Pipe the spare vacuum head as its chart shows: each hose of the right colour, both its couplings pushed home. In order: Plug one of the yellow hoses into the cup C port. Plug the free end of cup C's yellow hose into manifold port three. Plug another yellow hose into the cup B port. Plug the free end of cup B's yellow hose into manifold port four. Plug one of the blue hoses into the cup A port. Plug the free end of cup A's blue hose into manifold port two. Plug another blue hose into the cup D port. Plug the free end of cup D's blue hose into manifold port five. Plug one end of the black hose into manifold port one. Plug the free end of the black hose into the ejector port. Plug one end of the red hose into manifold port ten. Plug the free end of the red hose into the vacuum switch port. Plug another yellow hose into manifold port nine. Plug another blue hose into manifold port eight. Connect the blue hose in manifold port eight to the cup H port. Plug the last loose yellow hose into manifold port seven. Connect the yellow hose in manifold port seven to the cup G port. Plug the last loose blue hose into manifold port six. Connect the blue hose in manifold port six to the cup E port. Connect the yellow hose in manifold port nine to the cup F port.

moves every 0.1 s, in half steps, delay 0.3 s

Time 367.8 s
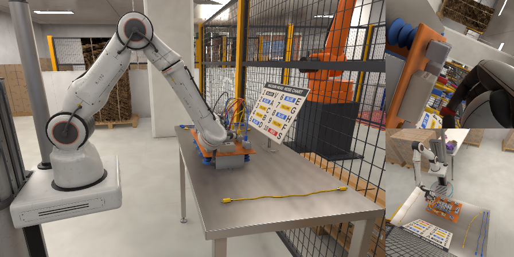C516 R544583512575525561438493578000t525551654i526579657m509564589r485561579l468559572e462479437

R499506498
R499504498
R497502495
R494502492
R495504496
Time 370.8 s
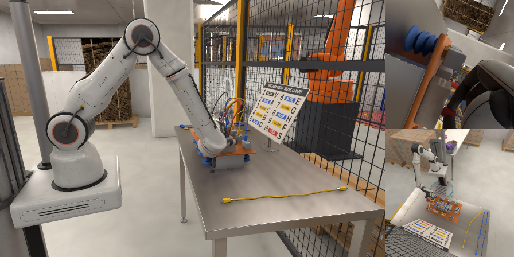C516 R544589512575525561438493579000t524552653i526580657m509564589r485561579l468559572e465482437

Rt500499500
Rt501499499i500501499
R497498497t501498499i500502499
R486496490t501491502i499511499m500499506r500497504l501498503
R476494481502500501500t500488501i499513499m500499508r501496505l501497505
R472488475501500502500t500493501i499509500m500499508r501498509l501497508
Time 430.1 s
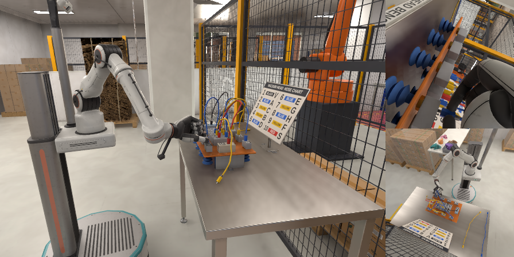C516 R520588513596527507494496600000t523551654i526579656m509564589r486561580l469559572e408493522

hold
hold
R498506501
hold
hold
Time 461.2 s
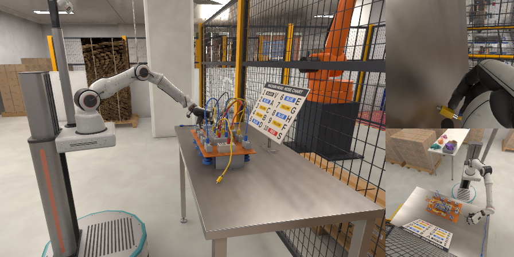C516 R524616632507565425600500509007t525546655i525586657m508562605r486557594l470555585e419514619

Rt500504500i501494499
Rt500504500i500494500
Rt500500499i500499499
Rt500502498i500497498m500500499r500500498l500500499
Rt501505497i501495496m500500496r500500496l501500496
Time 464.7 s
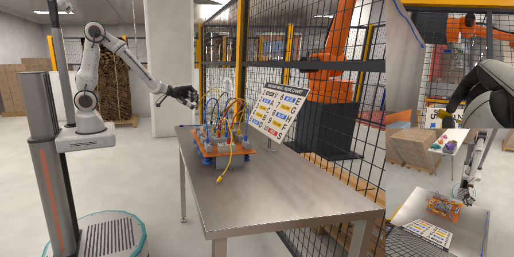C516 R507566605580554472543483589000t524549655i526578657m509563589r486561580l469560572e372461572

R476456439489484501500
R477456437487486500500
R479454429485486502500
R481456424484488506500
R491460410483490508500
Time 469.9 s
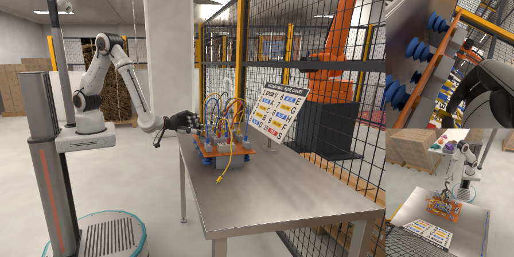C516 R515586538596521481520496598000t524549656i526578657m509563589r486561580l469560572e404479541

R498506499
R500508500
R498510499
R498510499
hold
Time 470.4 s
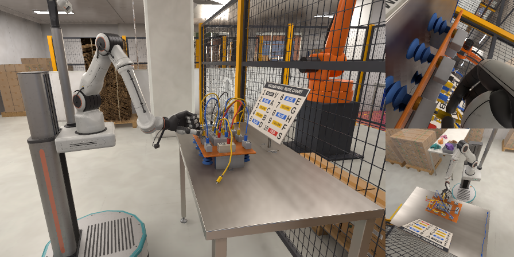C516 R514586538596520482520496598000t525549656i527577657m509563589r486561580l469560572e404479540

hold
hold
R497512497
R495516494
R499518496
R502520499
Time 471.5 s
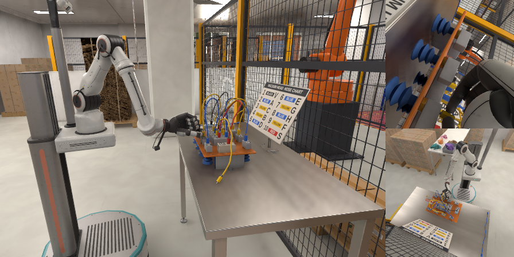C516 R514589537596520482520496598000t524549656i526578657m509563589r486561580l469560572e406481539

R500508500
hold
hold
hold
hold
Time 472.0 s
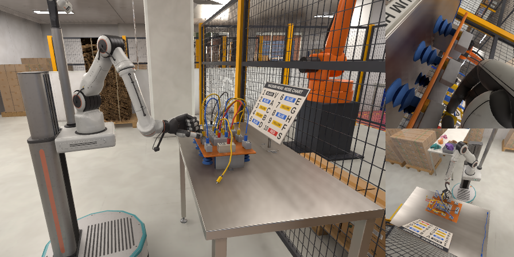C516 R514590537596520482520496598000t525550656i526579658m509563589r486561580l469560572e406481539

Rt504525484i505477485
hold
hold
R503496503
R505488504
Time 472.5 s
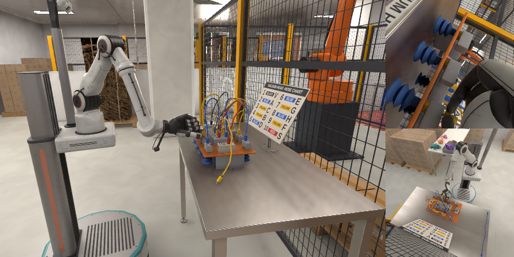C516 R514590537596520482520496598000t525550656i526579658m509563589r486561580l469560572e406481539

R507480506
R507476506
hold
R499494502
hold
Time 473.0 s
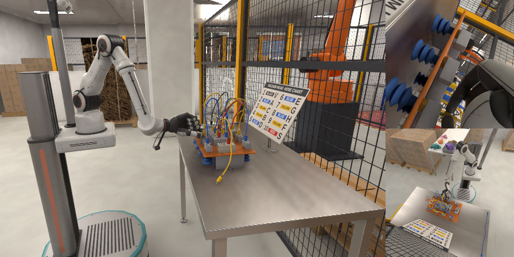C516 R515587538596521481520496598000t526550656i526579658m509563589r486561580l469560572e404479541

hold
hold
hold
hold
R498486499t502524486
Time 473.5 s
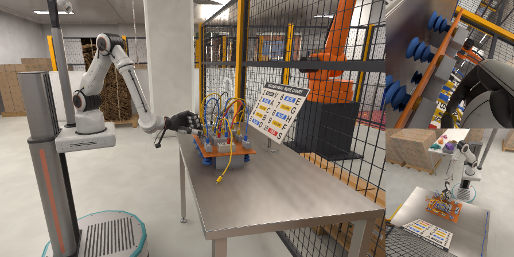C516 R516586539596521481520496598000t527551655i526579658m509563589r486561580l469560572e404479541

R498474499
R498468499
R498472501
R498482501
Rt501524486i505476483
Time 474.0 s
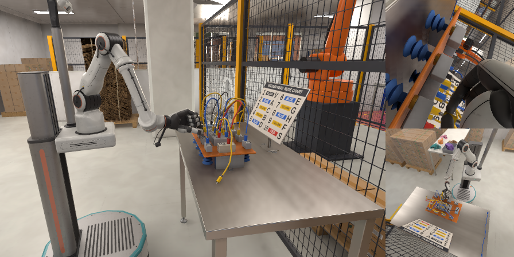C516 R516583538596521482520496598000t527551655i526579659m509563589r486561580l469560572e402477542

hold
hold
R500498500
R500490500
R498478501
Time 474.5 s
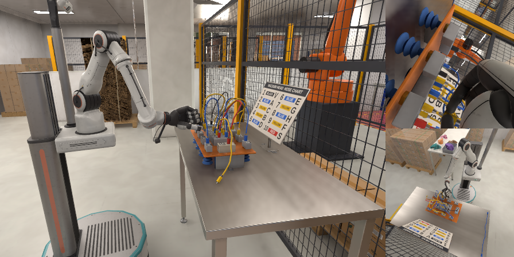C516 R515580538596521481520496598000t527551655i526579659m509563589r486561580l469560572e400475543

R498470506503504497500
R499470510507514492500
R502474523510522486500
R501476540513528483500t500523487
R500482556513530483500
R499490568513530485500
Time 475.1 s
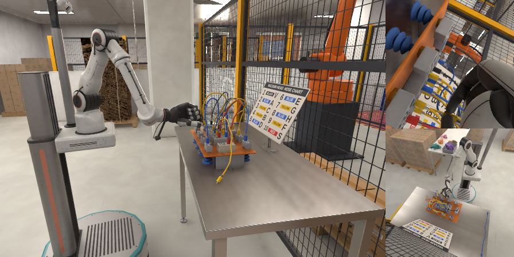C516 R516575539596519478524493597000t527551655i526579659m509563589r486561580l469560572e398473546

R498500579512528487500
R497508591511528491500
R498514599512526493500
R498520606512524495500i505475482
R501524611511524499500
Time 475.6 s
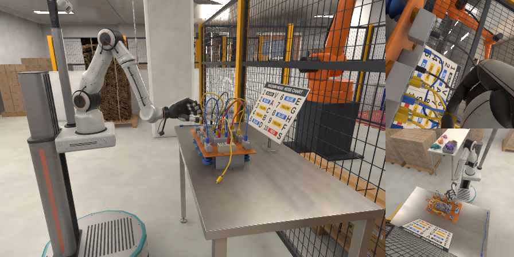C516 R516571555587512453549475584000t527551655i526579659m509563589r486561580l469560572e402473564

R503528611510524501500
R505530612512524503500
R507532610513524506500
R512532610512524510500
R516534609513524512500
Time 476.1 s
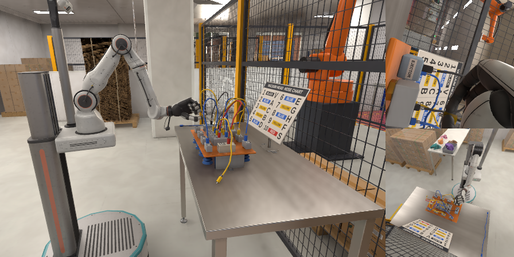C516 R516577579576516437565467569000t525551655i527579659m509563589r486561580l469560572e407477583

R519534606514526515500
R520536602517526520500
R522538596519524522500
R526542591520524525500
R527548581523524530500
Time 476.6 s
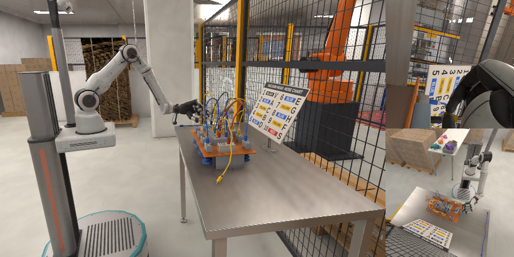C516 R519589610553532421584468543000t525551655i527579659m509563589r486561580l469560572e409491609

R525552564523522534500
R521550548523520534500
R515546527521516527500
R510540509515510519500
R504532499508504509500
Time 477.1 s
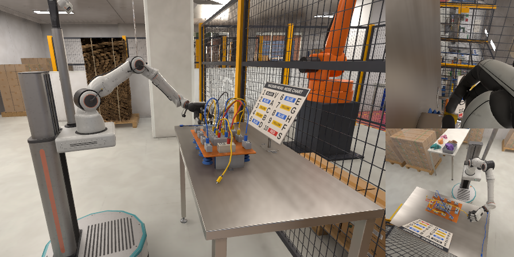C516 R524604632520557420598489516000t525551655i527579659m509563589r486561580l469560572e416509620

R501526496t502522488i505474481
R499522496502498499500
R499516496
hold
R499500498
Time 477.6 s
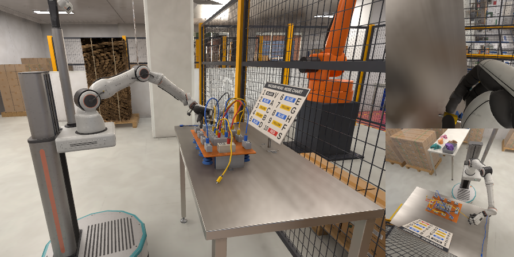C516 R525615636506565424600500509000t525551655i526579659m509563589r486561580l469560572e419516620

hold
hold
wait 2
R499496496
hold
R499498496
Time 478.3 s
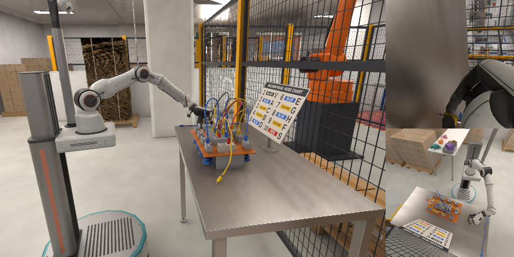C516 R525616635507565425600500509000t524550655i526579659m509563589r486561580l469560572e419516620

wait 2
Rt502521489i505477484
Rt501510496i502489493
Rt500499500i500501500
hold
Rt500498499i500502500
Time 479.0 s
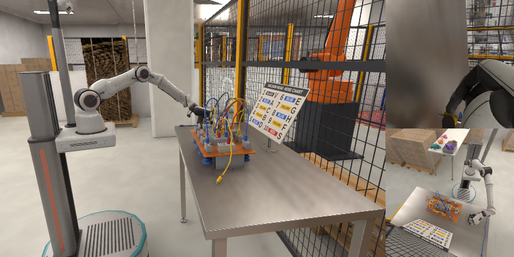C516 R525616635507565425600500509000t524550655i526579659m509563589r486561580l469560572e420516620

Rt500497500i500503500m500500501r500500501l500500501
Rt500493500i499509499m500499507r500498506l500500504
Rt500489500i499513499m500499508r500498505l501497507
Rt500491500i499511498m500500509r500498509l502495506
Rt500497500i499505499m500500508r500498507l501498506
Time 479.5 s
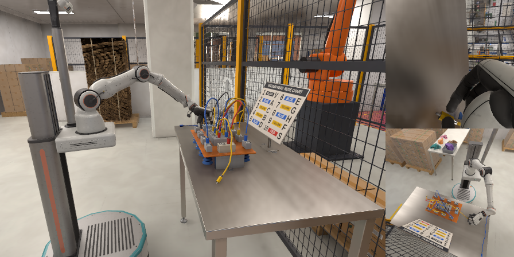C516 R525616635507565425600500509005t524546655i526583658m509563592r486560582l468559574e420516620

Rm500499507r500499507l501499505
Rr500500503l500500503
Rr500500502l500500502
hold
hold
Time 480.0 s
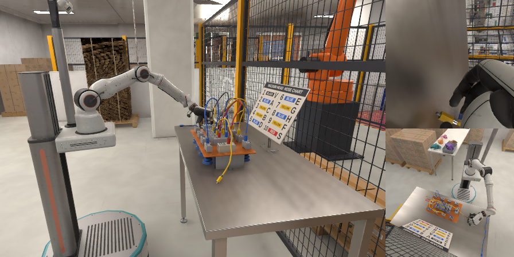C516 R525616635507565425600500509017t524539655i524594657m509561605r486557593l470555584e420516620

hold
R499496498
R497490503
R497484512
R495476517
R491474516
R489468516
R487466515
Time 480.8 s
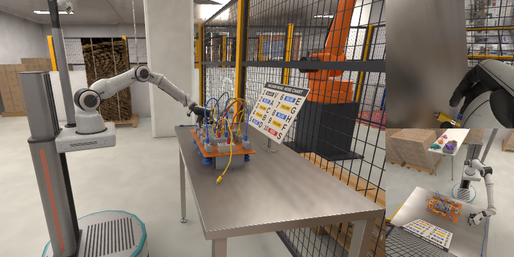C516 R525615636507565425600500509017t524540655i524594657m509561605r486557594l469556584e419516621

R486464513
R484464512
R488474507
hold
hold
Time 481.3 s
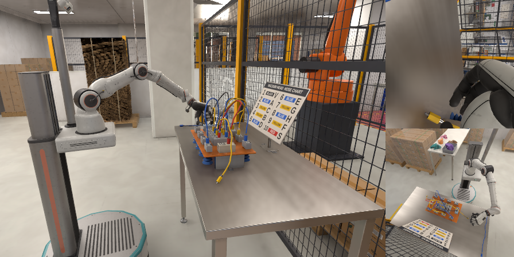C516 R522607641508565425600499510017t524540655i524594657m509561605r486557594l469556584e416512622

R499500496
hold
R496492499504500501500
R494474507512498501500
R487450509522498502500
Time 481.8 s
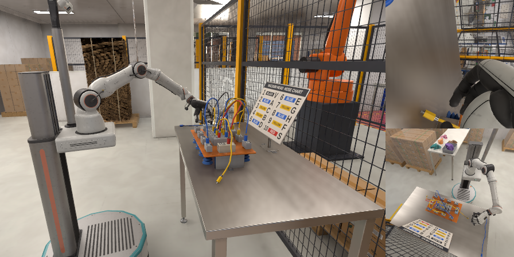C516 R521604642507565425600500509017t524540655i524594657m509561605r486557594l469556584e415511622

R478424496532498503500
R471410479536500504500
R466402465536502504500
R466410461532502505500
R471428462526502503500
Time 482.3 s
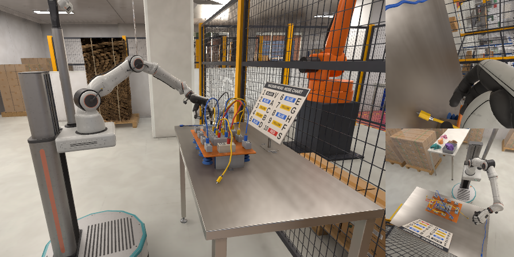C516 R518595644507576435599500511017t524540655i524594657m509561605r486557594l469556584e411498616

R479450473518504503500
R487476486
R496492493501502502500
hold
R499498498500500500500
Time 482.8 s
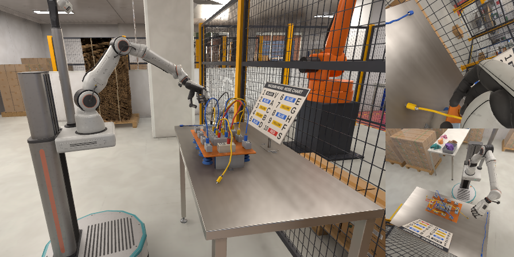C516 R510575637505591458600499509017t524540655i524594657m509561605r486557594l469556584e397476599

hold
hold
R507516506494498500500
R514538517488496499500
R519568528480494498500
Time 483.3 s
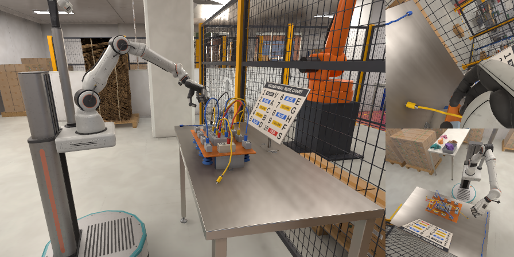C516 R510575637504591458600500509017t524540655i524594657m509561605r486557594l469556584e397476599

R523584534473492494500
R527596529469492493500
R525594516467492492500
R519576499471494494500
R510548488479496494500
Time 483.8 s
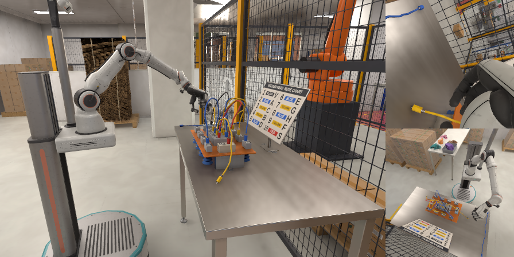C516 R515590642508582443599500514017t524540655i524594657m509561605r486557594l469556584e408491612

R503520488
R500506494496498499500
R499498498
hold
R501500496502500499500
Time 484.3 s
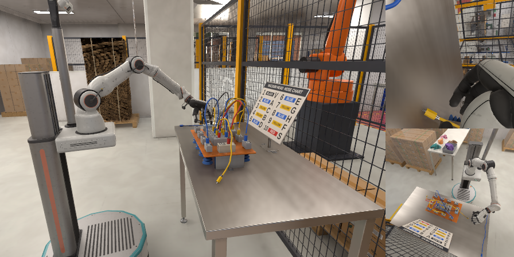C516 R519604641512569428599500517017t524540655i524594657m509561605r486557594l469556584e413503619

R506510487506496500500
R511524478512492501500
R515534471513490504500
R516538467512492503500
R513534468508496500500
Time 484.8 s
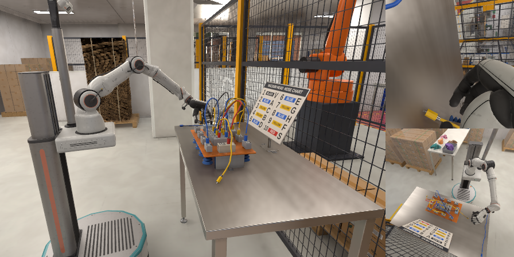C516 R520606640514570430598500519017t524540655i524594657m509561605r486557594l469556584e413502617

R510530472506498500500
R506522479
R503516482
R501510490
hold
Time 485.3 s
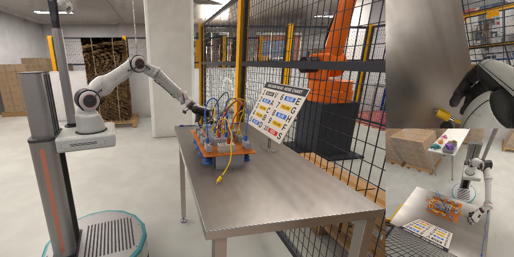C516 R524616633515576436597500524017t524540655i524594657m509561605r486557594l469556584e417502612

hold
hold
Rt500505500i501495500
hold
Ri500495500
Rt500502500i500495500
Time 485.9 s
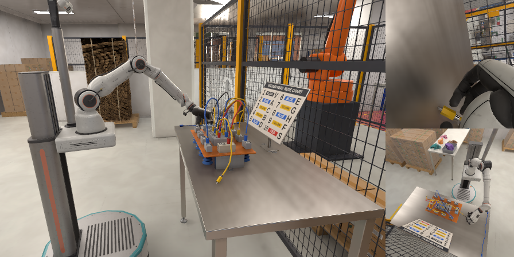C516 R525618632515576437597500524017t524540655i524594657m509561605r486557594l469556584e417502612

Ri500495500
Rt500502500i501494500
Rt500503500i501494500
Rt500504499i501494499
Rt500504499i500494499
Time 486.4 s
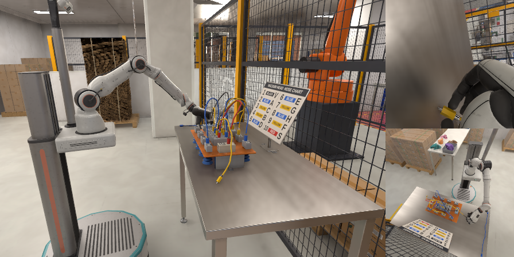C516 R525618632516576437597500524007t524545655i525585657m509561605r486557594l469556584e417502612

Rt500500499i500499499
Rt500502499i500498499r500500499l501500499
Rt501504498i501496498m500500496r500500496l501501496
Rt501506497i501495497
Rt501505498m500500495r500500496l501501496
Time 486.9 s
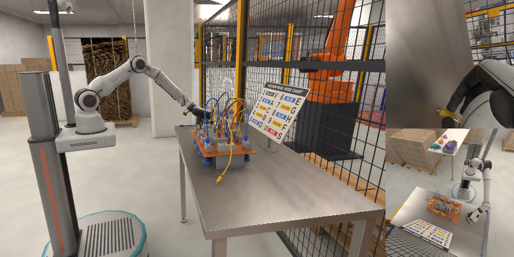C516 R525618632515576437597500524002t524548655i526580657m509561605r486557594l469556584e417502612

Rt501506498i501494498m500500495r500500496l501501497
Rr500500496l500501497
Rm500500496r500501496l500501497
Rm500500496r500501496l500501497
hold
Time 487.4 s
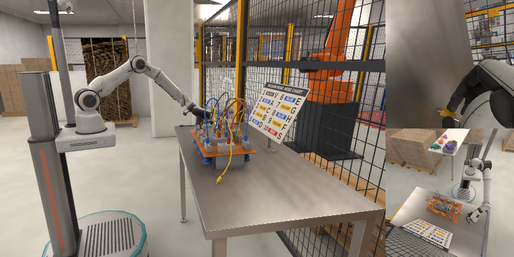C516 R525618632516576437597500524000t524549654i526579656m509562598r486557587l470557578e417502612

R499494498t502512495i502490494m500501497r499501497l500500498
R498490499t502520491i503483490m500502498r499502498
R498486499t503523488i504479487m500502498r499502498l500500499
R498482501t503523488i503478486m500501498r500502498l500501499
R498480501501498498500l500501499
